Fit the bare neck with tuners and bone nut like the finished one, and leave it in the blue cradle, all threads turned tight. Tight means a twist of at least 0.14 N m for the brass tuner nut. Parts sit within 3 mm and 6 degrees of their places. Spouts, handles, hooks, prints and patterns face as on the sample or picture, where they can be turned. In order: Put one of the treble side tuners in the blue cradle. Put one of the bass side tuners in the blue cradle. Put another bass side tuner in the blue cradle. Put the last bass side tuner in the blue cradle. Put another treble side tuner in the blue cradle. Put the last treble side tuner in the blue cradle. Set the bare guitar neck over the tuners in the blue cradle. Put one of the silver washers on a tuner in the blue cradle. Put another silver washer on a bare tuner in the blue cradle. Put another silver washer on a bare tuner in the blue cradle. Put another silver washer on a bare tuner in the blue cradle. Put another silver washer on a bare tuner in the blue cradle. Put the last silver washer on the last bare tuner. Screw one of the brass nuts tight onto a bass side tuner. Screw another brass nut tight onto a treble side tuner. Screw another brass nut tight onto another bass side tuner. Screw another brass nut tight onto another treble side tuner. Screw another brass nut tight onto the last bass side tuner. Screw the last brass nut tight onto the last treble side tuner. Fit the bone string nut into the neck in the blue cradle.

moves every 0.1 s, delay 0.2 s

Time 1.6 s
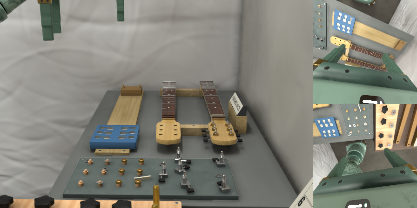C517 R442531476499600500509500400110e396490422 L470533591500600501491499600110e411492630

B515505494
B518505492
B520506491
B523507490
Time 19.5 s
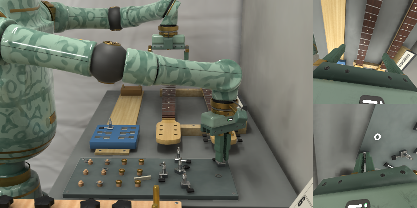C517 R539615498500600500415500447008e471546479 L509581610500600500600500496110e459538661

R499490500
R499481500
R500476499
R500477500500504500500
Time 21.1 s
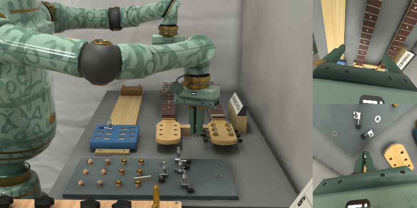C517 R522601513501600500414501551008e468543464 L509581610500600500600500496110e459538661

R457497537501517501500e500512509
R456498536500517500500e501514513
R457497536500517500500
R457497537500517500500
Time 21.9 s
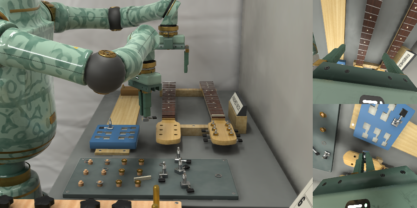C517 R487598544501600500447501585008e469550474 L509581610500600500600500496110e459538661

R477520519500509501500e500508517
R489526509500504501500e498510508
R497519503e498508501
hold
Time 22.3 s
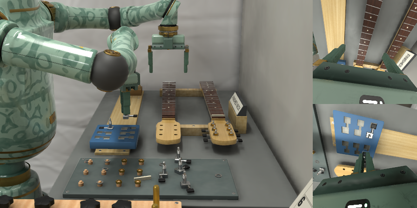C517 R473602555500600500464501593008e470552483 L509581610500600500600500496110e459538661

hold
hold
R500502499
R499504499
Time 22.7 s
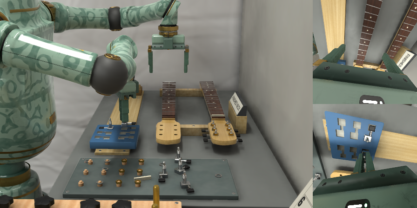C517 R472607556500600500465500594008e470554484 L509581610500600500600500496110e459538661

R499506499
R499506500
R500507500
R500506500
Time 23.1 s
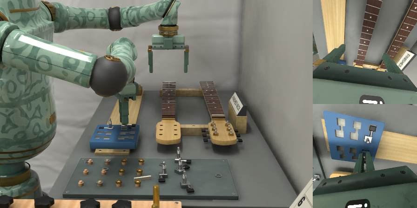C517 R472609556500600500465500594008e469554484 L509581610500600500600500496110e459538661

R500504500
hold
hold
hold
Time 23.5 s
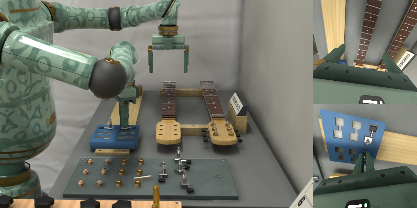C517 R472611556499600500465500594008e469556484 L509581610500600500600500496110e459538661

hold
R500500500500500499514
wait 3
R499490499
R499473499
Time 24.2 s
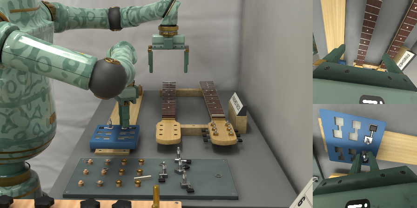C517 R472612556500600500465500594022e469556484 L509581610500600500600500496110e459538661

R506469489500498500508
R516481471500495501500
R525494456500493501500
R528499451500492500500
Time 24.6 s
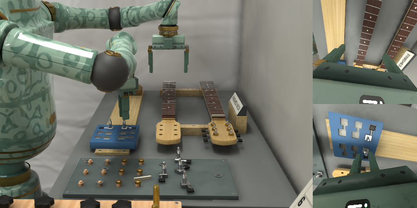C517 R473603555501600500464500593029e470551482 L509581610500600500600500496110e459538661

R528501451500492500500
R528501452500492500500
R528502452499492500500
R528502451499492500500
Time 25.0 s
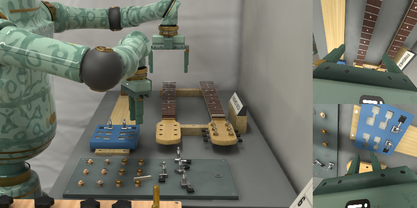C517 R484602536500600500454500589030e467546465 L509581610500600500600500496110e459538661

R528502451499492500500
R528501452500492500500e486496475
R528501452500492499500
R528502452500492499500
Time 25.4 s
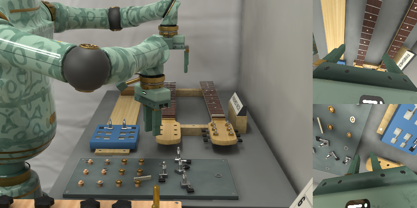C517 R496603515499600500444500583030e462543451 L509581610500600500600500496110e459538661

R526503455499492500500
R523504460499493500500
R516504471500495500500
R507502486
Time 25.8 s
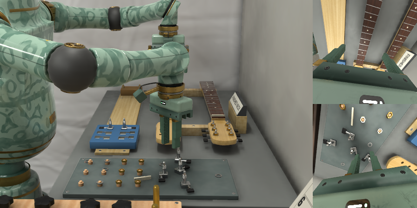C517 R507604496500600500435500576030e457541444 L509581610500600500600500496110e459538661

hold
R500500501
hold
hold
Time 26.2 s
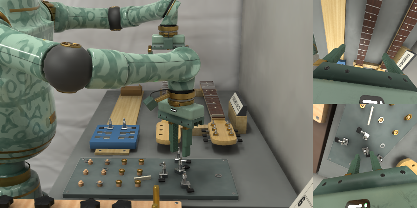C517 R511606488499600500431499573030e456541442 L509581610500600500600500496110e459538661

hold
R499507500
R499515500
R500519500
